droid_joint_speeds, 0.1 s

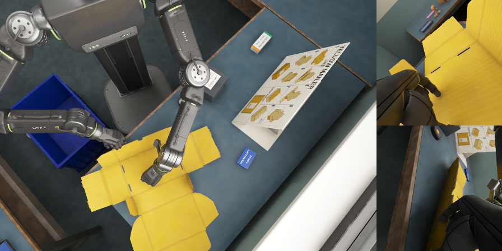R joints 59 63 -89 130 36 -45 2, 420 -152 57, 37 -18 -91, 31 95 -6, 35, tips 13 8 104, 12 74 106, 5 36 62, -8 34 56, -18 33 50. L joints 63 6 -76 53 85 -51 -40, 580 -69 15, 0 0 -100, -24 97 0, 33, tips 13 -8 104, 13 -71 105, 5 -37 63, -8 -34 55, -18 -33 50. Torso joints 724. Base. Camera 704 26 1045, -24 11 -96, 41 91 1

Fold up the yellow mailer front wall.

[0.29, -0.42, 0.12, -0.58, 0.99, -0.24, -0.05, 0.55, 0.000, 0.000, 0.000, 0.000, 0.000, 0.000, 0.000, 0.000, 0.000, 0.000, 0.000, 0.000, 0.000, 0.000, 0.000, 0.00, 0.00, 0.00, 0.00, 0.00, 0.00, 0.00, 0.60, 0.000, 0.000, 0.000, 0.000, 0.000, 0.000, 0.000, 0.000, 0.000, 0.000, 0.000, 0.000, 0.000, 0.000, 0.000, 0.000, 0.000, 0.000, 0.00]
